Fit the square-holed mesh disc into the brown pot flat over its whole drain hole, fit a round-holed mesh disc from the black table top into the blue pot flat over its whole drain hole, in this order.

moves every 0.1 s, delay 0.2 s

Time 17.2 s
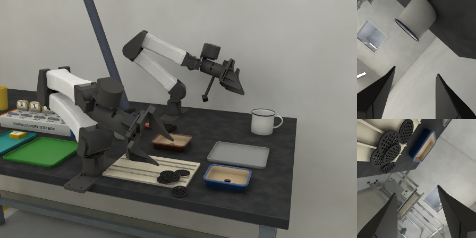C519 R490592465589535470546436562075 L567591596581528449530554578075

hold
R501500499498497500500
R502500498496493501500
R504501497494488502500
R506501495491484502496
R507498493489482501500
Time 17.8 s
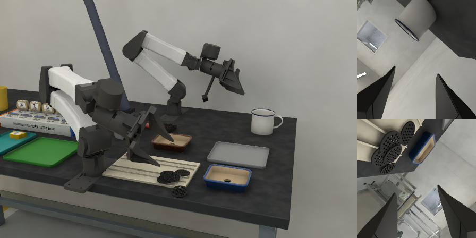C519 R491594465590537476542439567075 L567591596581528449530554578075

R507497493488482500500
R507497493488482500500
R507498494489482501500
R507499493489482501500
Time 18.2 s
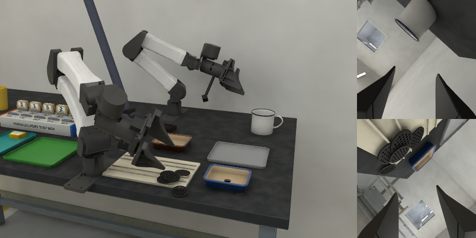C519 R492596463592539494527450583071 L567591596581528449530554578075

R506501493490482501496
R505502494491482501500
R504502494491482501497
R504502495491483502500
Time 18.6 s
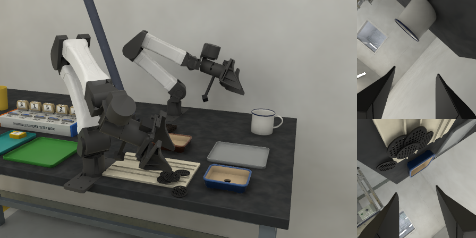C519 R495598461590542511506464593067 L567591596581528449530554578075

R504503495491482502500
R505503497491481502500
R505504497492481502497
R505503499492481502500
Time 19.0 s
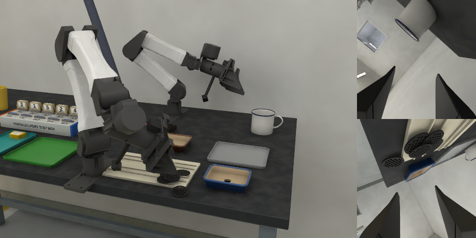C519 R496601459584549525485476596066 L567591596581528449530554578075

R505504499492481502500
R505504499491481503500
R504506498491481503497
R504506497491481504500
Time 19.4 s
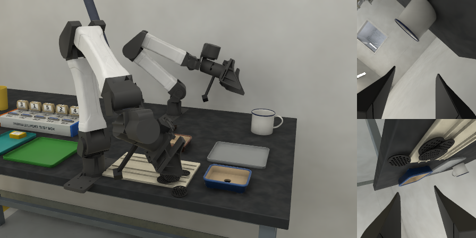C519 R498603458574555538463487592063 L567591596581528449530554578075

R504506497491481504500
R504506497491481504500
R503507498491481504500
R503507498490482504500
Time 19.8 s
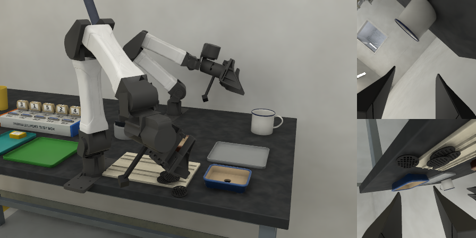C519 R500605456561564547442496581060 L567591596581528449530554578075

R504507498490481503497
R503505497491483503500
R502503498493486503500
R501501499496490503500
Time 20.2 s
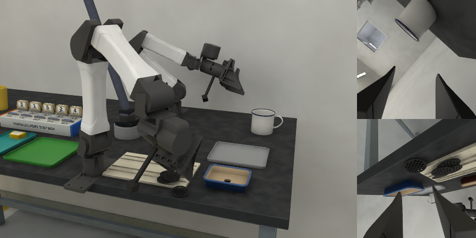C519 R501608455547572551425503566057 L567591596581528449530554578075

R501501500498494502500
hold
hold
R499501501
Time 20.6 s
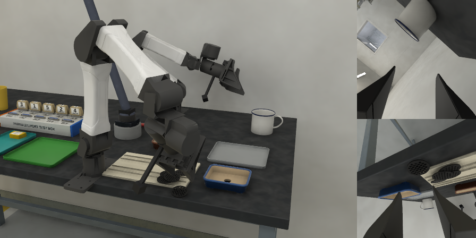C519 R502608455541575551420504560057 L567591596581528449530554578075

R498505502
R496509504499498502500
R494516507499498503500
R494520508499498503500
R495522505499498503500
R497522503
